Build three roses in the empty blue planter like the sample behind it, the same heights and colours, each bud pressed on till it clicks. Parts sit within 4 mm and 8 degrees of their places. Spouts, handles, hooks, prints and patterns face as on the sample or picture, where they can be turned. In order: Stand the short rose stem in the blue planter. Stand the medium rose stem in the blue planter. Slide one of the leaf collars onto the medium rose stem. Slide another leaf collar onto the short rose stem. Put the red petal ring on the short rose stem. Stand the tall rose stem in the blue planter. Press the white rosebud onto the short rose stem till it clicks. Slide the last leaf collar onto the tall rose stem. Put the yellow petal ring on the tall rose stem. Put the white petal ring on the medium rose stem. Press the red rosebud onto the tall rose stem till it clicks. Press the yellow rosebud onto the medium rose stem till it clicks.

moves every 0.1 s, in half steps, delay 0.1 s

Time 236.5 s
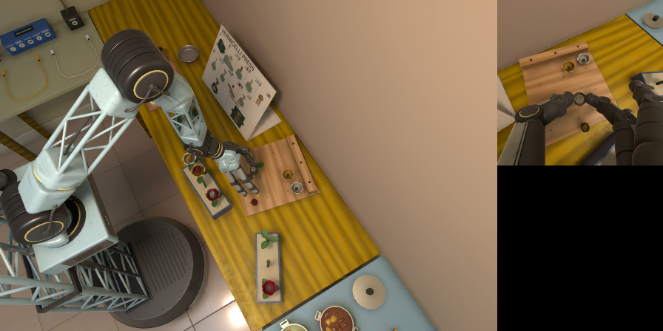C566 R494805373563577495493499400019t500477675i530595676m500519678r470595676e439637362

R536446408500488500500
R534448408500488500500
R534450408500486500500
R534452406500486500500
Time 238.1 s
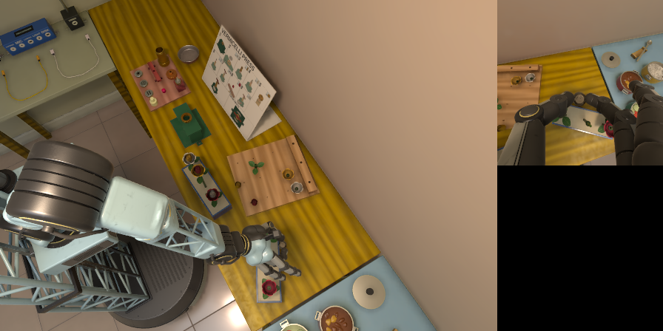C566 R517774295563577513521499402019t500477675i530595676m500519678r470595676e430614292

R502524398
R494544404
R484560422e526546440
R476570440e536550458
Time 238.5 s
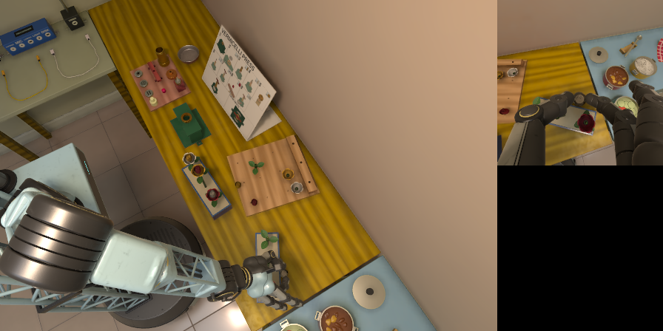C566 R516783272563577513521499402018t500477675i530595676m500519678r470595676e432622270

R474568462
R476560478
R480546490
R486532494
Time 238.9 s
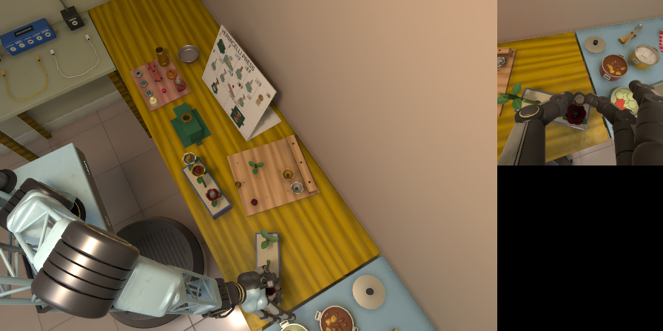C566 R512795267563577513521500402018t500477675i530595676m500519678r470595676e437630265

R492518498
hold
hold
hold
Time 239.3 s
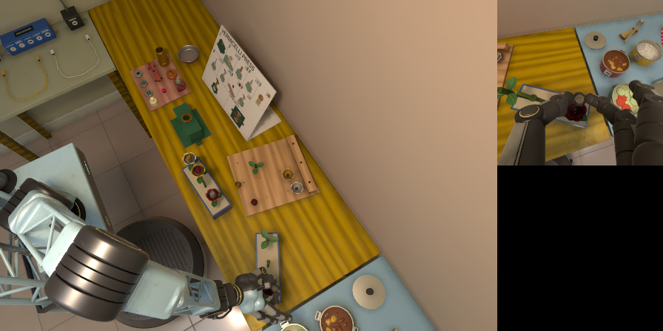C566 R510798266563577513521499402018t500477675i530595676m500519678r470595676e440633264

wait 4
R498500500
R494500502
R490500502
R488500502
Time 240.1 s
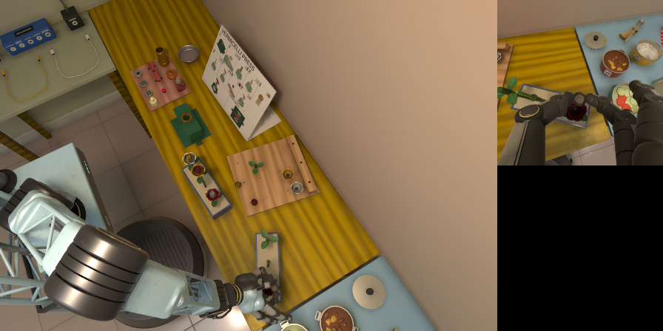C566 R510798266563577513521499402018t500477675i530595676m500519678r470595676e440633264

R488502502
R488504502
R488506504
R490506502
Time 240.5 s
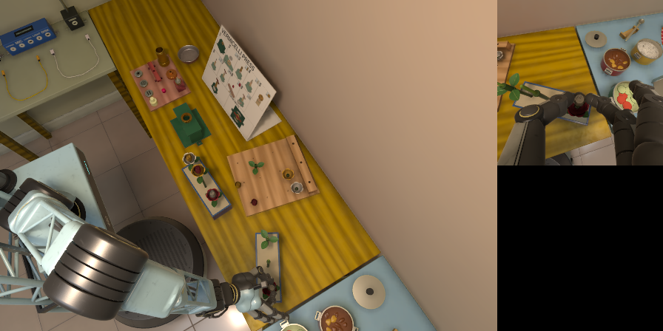C566 R507799267563577513521499402018t500477675i530595676m500519678r470595676e440633265

R492508502
R496510500
R498510502
R500510500
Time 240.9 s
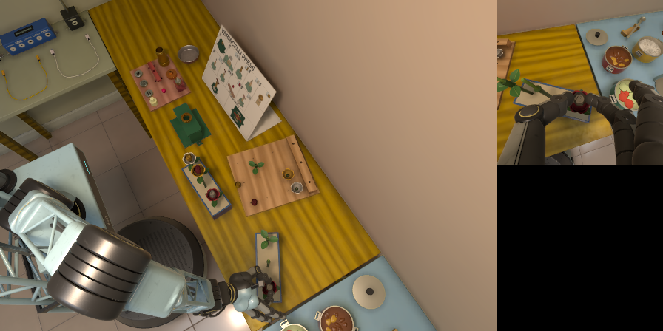C566 R506801267563577513521499402018t500477675i530595676m500519678r470595676e441634264

R498510500
R498510500
R500508500
R500506500
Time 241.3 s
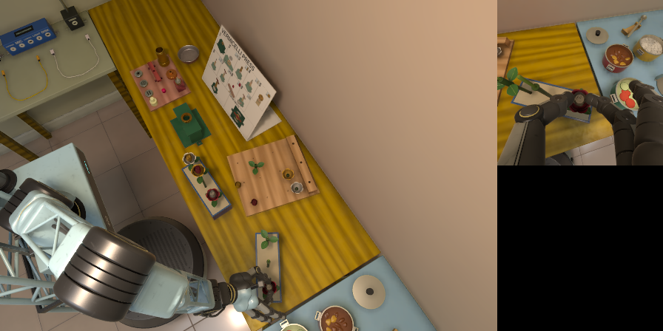C566 R506803267563577513521499402018t500477675i530595676m500519678r470595676e443636264

R500504500
R500504502
R500504502
R500504500
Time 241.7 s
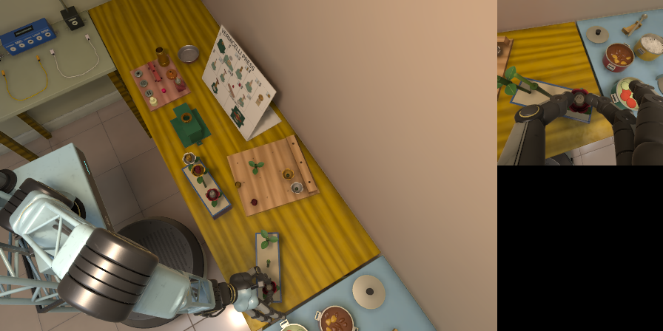C566 R506804267563577513521499402018t500477675i530595676m500519678r470595676e443637264

R500504500
R500506500
hold
R500504500
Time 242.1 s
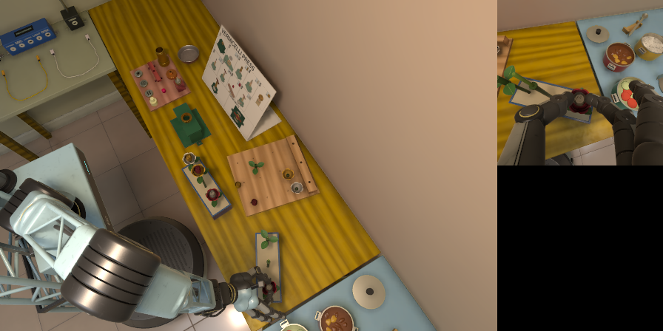C566 R506805267563577513521499402018t500477675i530595676m500519678r470595676e444638264

R498500500
hold
hold
hold
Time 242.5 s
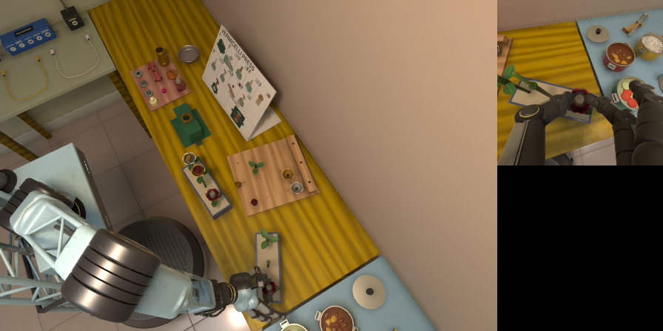C566 R506805267563577513521499402018t500477675i530595676m500519678r470595676e444638264

hold
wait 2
R500504500t500516494i500501500m500476491r500501499
R500508500t500525489i500502499m500464482r500502499
R500514500t500528487m500460478r500501499
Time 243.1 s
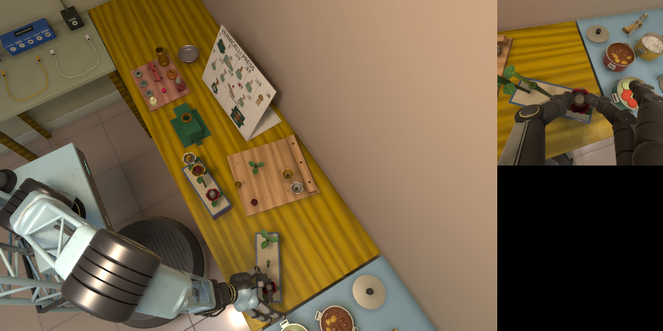C566 R506805267563577513521499402018t500478675i530595676m500519678r470595676e444638264

R500518500i500499500m500459478
R500520500r500499500
R498524502m500458477
R498526502
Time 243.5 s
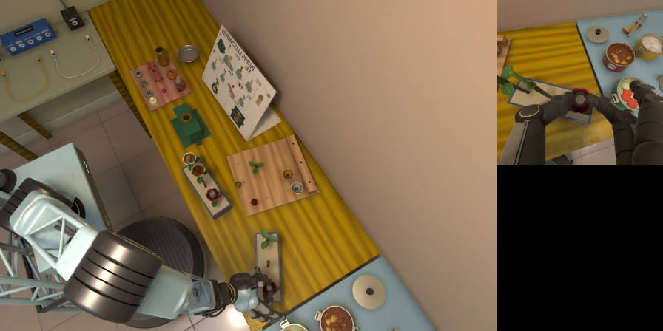C566 R506805267564576513521499402017t500479674i530595676m500519677r470595676e445639263

R498528500500498502500
R500528500
hold
hold
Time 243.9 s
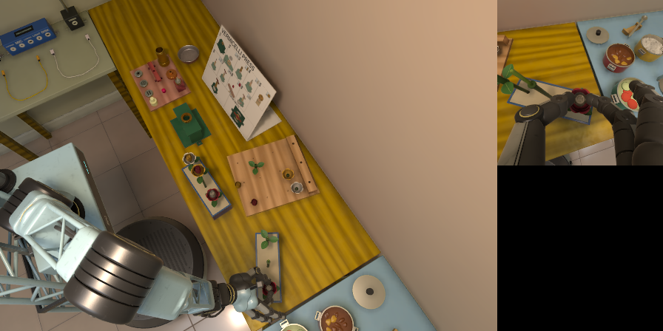C566 R506806267564575513522499402017t500479674i530595676m500519677r470595676e445639263

R500522502
R500518502
R502510500
R500504500t500520492m500467485
R500500502t500507498m500488496
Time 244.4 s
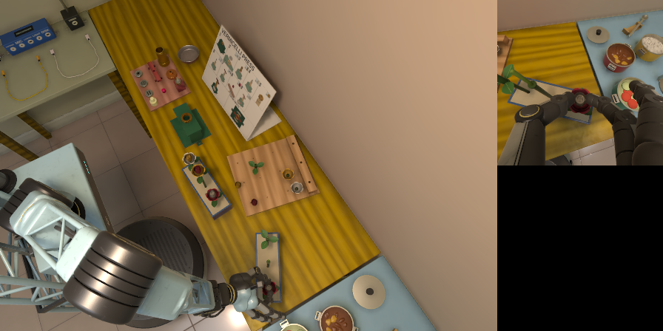C566 R506805267564576513522499402017t500479674i530595676m500519677r470595676e444639263

R500498502t500499500m500499500
R500496502m500500499
R500496500t500500499m500500499
R500496500t500500499m500500499
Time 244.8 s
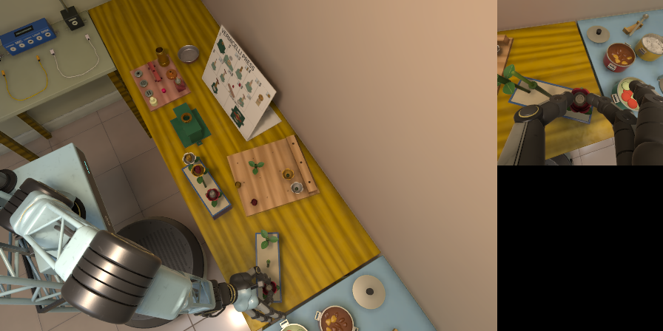C566 R506805267563577513522499402021t500476675i530595676m500521678r470595676e444638263

R500494500t500498500m500502500
R500492500t500493500i500510495m500507500r500510495
R500490500t500490501i500520489m500510500r500516491
R500484500t500493501i500520488m500507500r500517490
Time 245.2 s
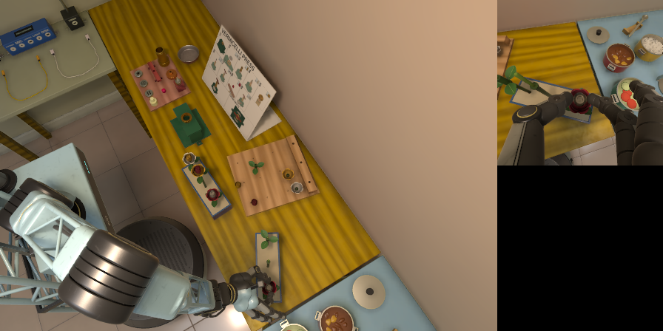C566 R506804267563577513522499402026t500474675i530597675m500524678r470597675e443637263

R500478500i500517488r500515490
R500476500i500511492r500511492
R500476500i500508494r500509494
R500480500r500506495
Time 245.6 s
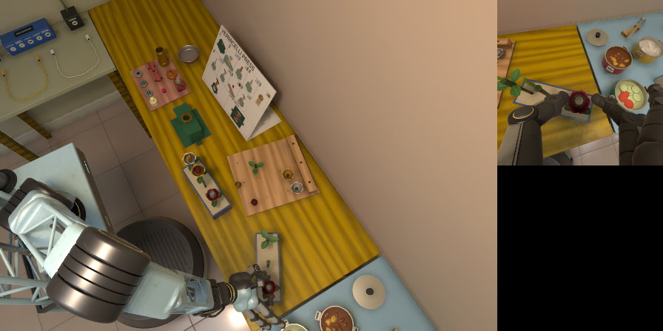C566 R506800267563576513522499402040t500468676i530620660m500531678r470617663e440633264

R500486500r500504497
R500494500i500501499r500502498
Rr500504496
hold
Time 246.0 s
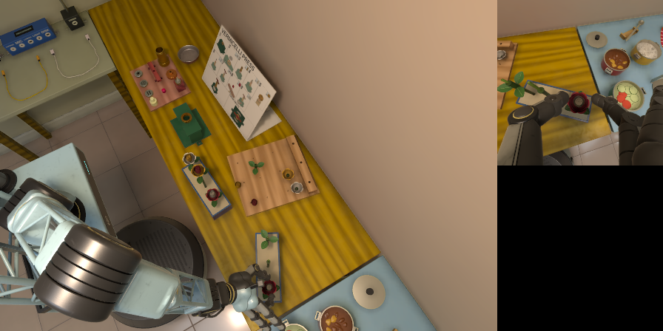C566 R506796267563577513522499402040t500468676i530624657m500531678r470623659e438631264

Rr500503497
R498498502t500501500m500499500r500503497
R496488502t500505500m500496500r500503497
R490476502
R478458508m500496500
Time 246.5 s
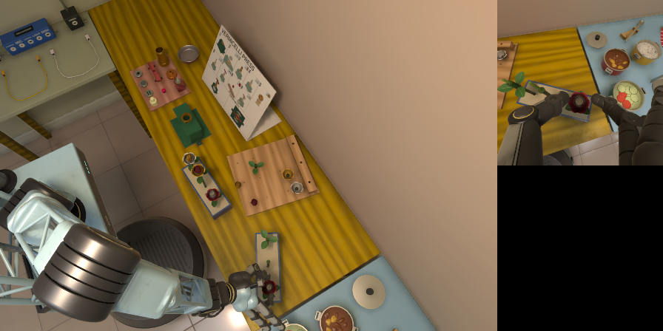C566 R506795267563577513522499402037t500469676i530625657m500530678r470621660e437630264

R470446522t500506499i500498502m500491498r500502498
R464440550498502502500t500501500i500499500m500500501r500504496
R464448578t500503499m500496499r500504497e472444578
R468468600498502502500t500498501i500501499m500502501r500505496e492460590
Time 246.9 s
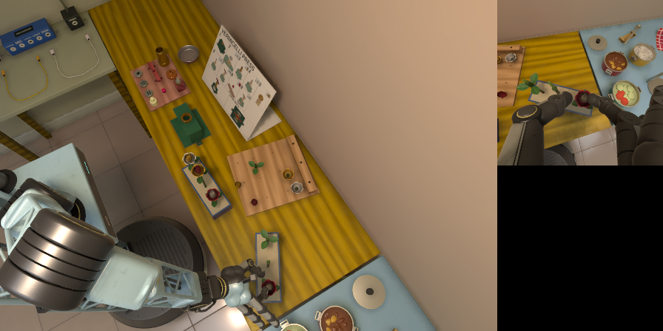C566 R499784274563577512521499402027t500474675i530623659m500524677r470620661e428617275

R474490608i500503497r500504496e508480588
R482508606498502502500i500503497e520496578
R486516604498502502500t500499500i500505496r500502498
R490522604498502502500i500503497r500504496
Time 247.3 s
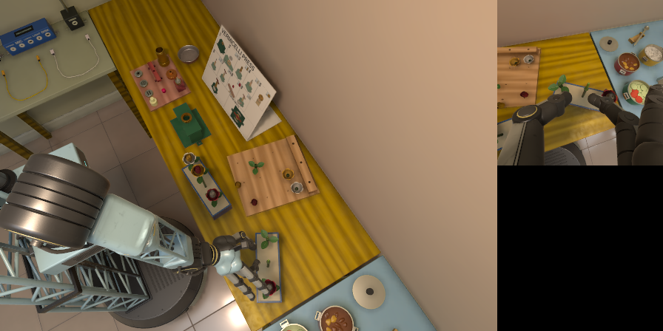C566 R494782294562578511520498402028t500473676i530620661m500525678r470622659e430614288

R490528606498502502500i500505496m500501500
R494534606498502502500i500505496
R494536606498502502500r500503497
R496540608498502502500i500502498
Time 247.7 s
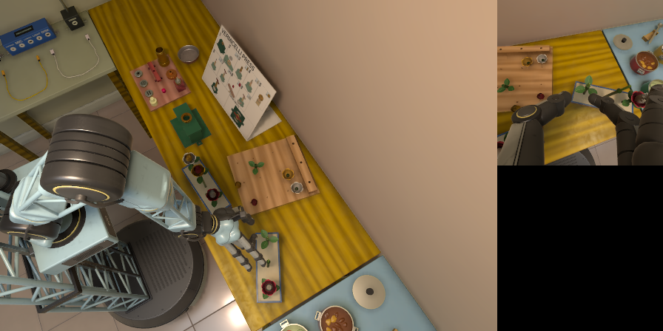C566 R492787316561579509518497402029t500472676i530623659m500525678r470622659e437618306

R498542608498502502500
R498546606498504502500r500503497
R498546606498504502500e518544610
R498548606498502502500
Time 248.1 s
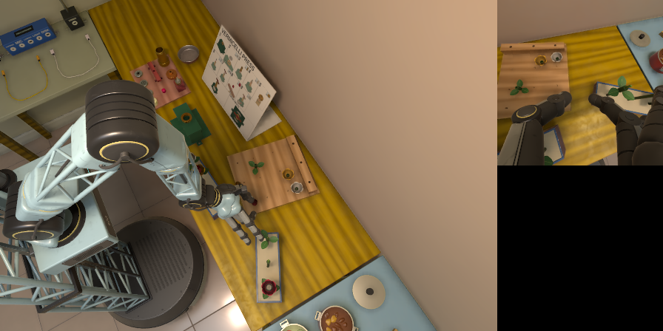C566 R491796338560580506516496401030t500472676i530625657m500526678r470621660e443626327

R500550604498502502500
R502552600498502502500r500503497
R502552600498502502500
R502554602498502502500
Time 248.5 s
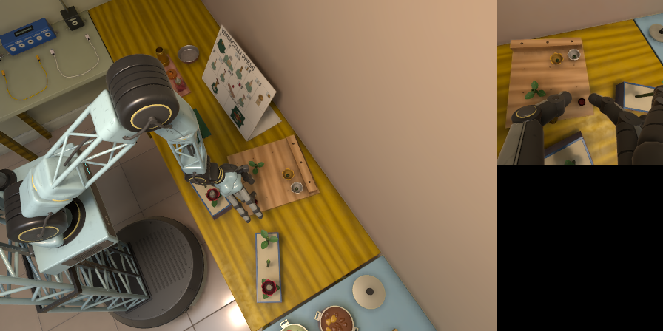C566 R492808363559581504514494401030t500472676i530625657m500526678r470620661e446639354

R502556602498502502500r500503497
R504554594498502500500
R506552588498502500500r500503497
R506548574r500506495e486550568
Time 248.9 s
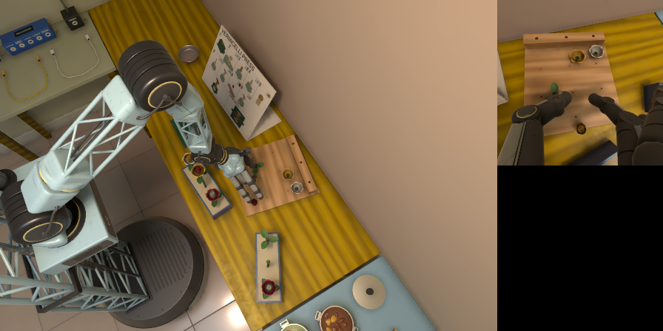C566 R492820384558581501512493401030t500472676i530625657m500526678r470618662e444651372

R506542558
R506532538r500505496
R504522522r500503497
R504512512
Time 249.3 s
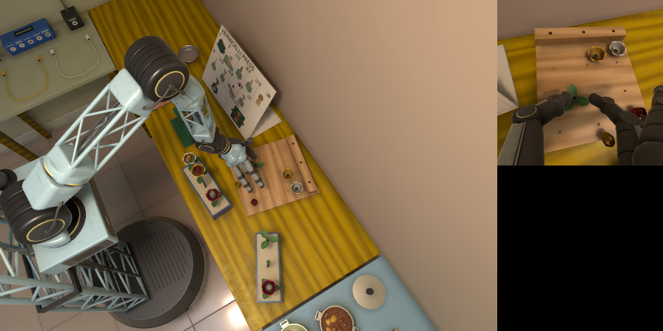C566 R494828395558581500512492401030t500472676i530625657m500526678r470623658e442658380

hold
hold
hold
hold
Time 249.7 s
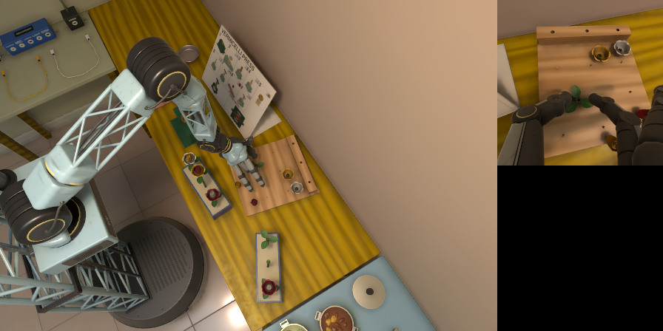C566 R494830396558581501512492401030t500472676i530625657m500526678r470625657e443659381

hold
hold
R498510498t500502500m500498500
R498522498t500505500m500495500
R498534500
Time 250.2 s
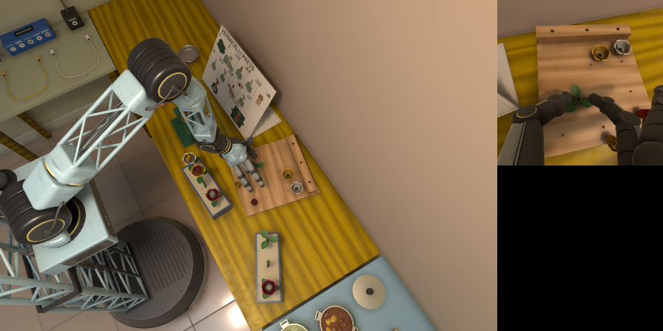C566 R494831396558581501512492401028t500473676i530625657m500525678r470625657e443660381

R500538500t500503499i500499501m500496499r500499501
R500534500t500501500i500500499m500499500r500500501
R502522500t500502499i500499500m500497499r500499501
R500512498500500502500t500505499i500496504m500492498r500496503
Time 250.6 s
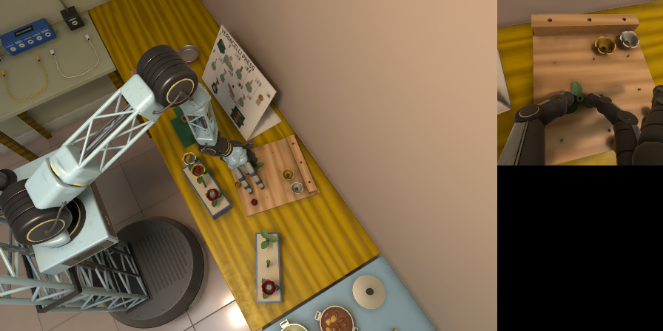C566 R494838396558581501512492401020t500477675i530624658m500521678r470625657e446667382

Rt500502501i500501499m500498501r500500499
R500500500500500500500t500503501m500498501r500503497
R500500500t500503501m500498501
Rt500505500m500496500
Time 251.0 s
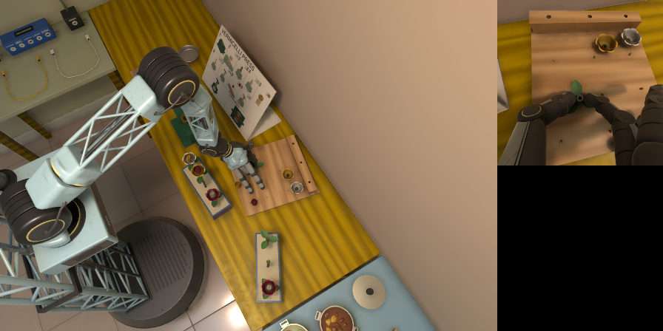C566 R494839396558582501512492401013t500480676i530620661m500517678r470620662e446668382

R500498498t500505500m500495500
R500492500t500502499m500498499
R500482500t500505498i500503497m500491496r500502498
R500468498t500509496i500499501m500484493r500498502
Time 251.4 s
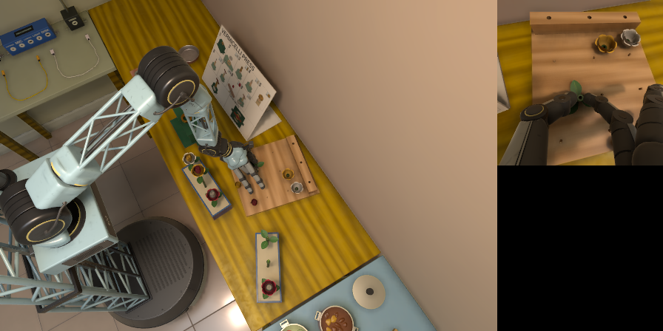C566 R494838396558582501512492401009t500483676i530619662m500515678r470620661e446668382

R502456492t500511495i500495504m500483492r500494505
R504456484i500494504m500483493r500493505
R504460476t500511496i500494505r500493505
R504472476i500493505r500495504
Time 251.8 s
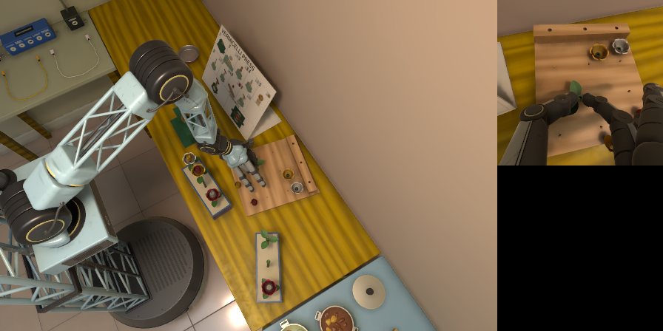C566 R494830394558582501512492401006t500484675i530613667m500514677r470613667e444660379

R504482484i500492505r500493504
R502492492i500495503
hold
Ri500497502r500494503
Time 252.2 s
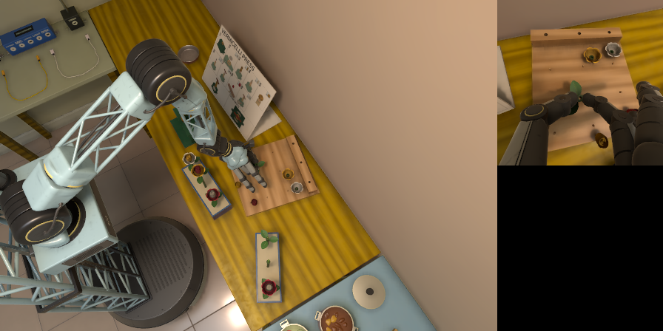C566 R495826391558582501512492401006t500484675i530605672m500514678r470605672e444656376

Ri500496502r500494503
R500498500500502500500r500494503
R500492494r500495502
R502484484500502500500i500497501r500495502
R506472468500504500500
